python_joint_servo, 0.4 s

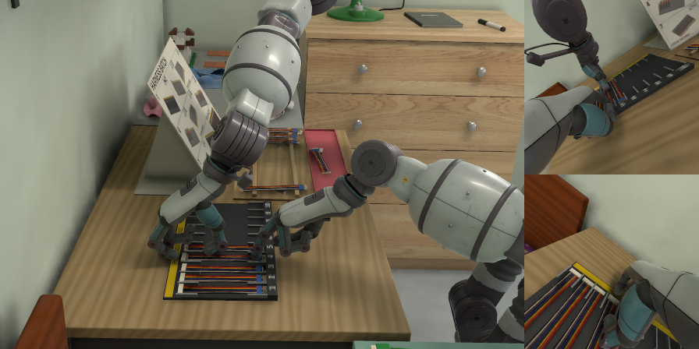R joints 89 8 -117 77 46 -53 89, 711 142 7, -11 -1 -99, 99 10 -11, 28, tips 24 24 133, 24 92 135, 8 54 93. L joints 7 29 -26 122 -1 -69 40, 509 161 13, 6 -1 -100, -100 -2 -6, 0, tips 44 -96 117, 40 -136 149, 7 -50 81. Torso joints 542. Base. Camera 594 1237 697, -1 -91 -42, -100 0 3
right.servo_j([1.555, 0.135, -2.035, 1.336, 0.798, -0.926, 1.553])
right.gripper.move(0.028)
right.move_thumb(0.024, 0.024, 0.133)
right.move_index(0.024, 0.092, 0.135)
right.move_middle(0.008, 0.054, 0.093)
left.servo_j([0.128, 0.504, -0.450, 2.123, -0.018, -1.210, 0.694])
left.gripper.move(0.000)
left.move_thumb(0.044, -0.096, 0.117)
left.move_index(0.040, -0.136, 0.149)
left.move_middle(0.007, -0.050, 0.081)
torso.move(0.542)
base.move(0.000, 0.000, 0.000)

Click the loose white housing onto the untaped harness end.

right.servo_j([1.533, 0.155, -2.046, 1.420, 0.593, -0.979, 1.707])
right.gripper.move(0.012)
right.move_thumb(0.025, 0.032, 0.131)
right.move_index(0.026, 0.084, 0.133)
right.move_middle(0.008, 0.054, 0.091)
left.servo_j([0.159, 0.499, -0.461, 2.094, 0.025, -1.277, 0.670])
left.move_index(0.038, -0.117, 0.154)
left.move_middle(0.007, -0.050, 0.080)
torso.move(0.541)
